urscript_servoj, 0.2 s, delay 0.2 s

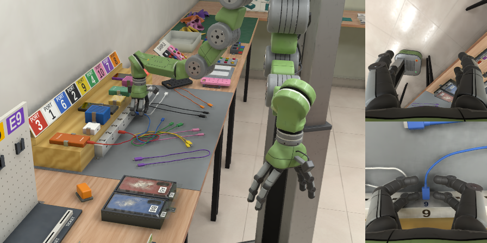R joints 48 14 8 67 144 110 35, 377 -523 22, -1 1 -100, 47 88 0, 26, tips 18 -21 131, 18 21 131, -18 21 131, -18 -22 131. L joints 66 -16 82 47 119 150 -122, 249 577 255, 0 0 -100, 100 10 0, 126, tips 18 74 147, 18 -74 147, -18 -74 147, -18 74 147. Torso joints 830. Base. Camera 777 1469 893, -26 -87 -41, -96 28 3
servoj([0.8311, 0.2510, 0.1397, 1.1746, 2.5150, 1.9282, 0.6070]) # right
rq_move(202) # right
set_thumb([0.018, -0.021, 0.131]) # right
set_index([0.018, 0.021, 0.131]) # right
set_middle([-0.018, 0.021, 0.131]) # right
set_ring([-0.018, -0.022, 0.131]) # right
servoj([1.1551, -0.2857, 1.4368, 0.8276, 2.0708, 2.6098, -2.1268]) # left
rq_move(0) # left
set_thumb([0.018, 0.074, 0.147]) # left
set_index([0.018, -0.074, 0.147]) # left
set_middle([-0.018, -0.074, 0.147]) # left
set_ring([-0.018, 0.074, 0.147]) # left
set_torso([0.830])
set_base([0.000, 0.000, 0.0000])

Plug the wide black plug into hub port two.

servoj([0.8517, 0.1301, 0.2461, 1.3220, 2.4083, 2.1241, 0.4794]) # right
set_middle([-0.018, 0.021, 0.130]) # right
set_base([0.000, 0.000, 0.0002])
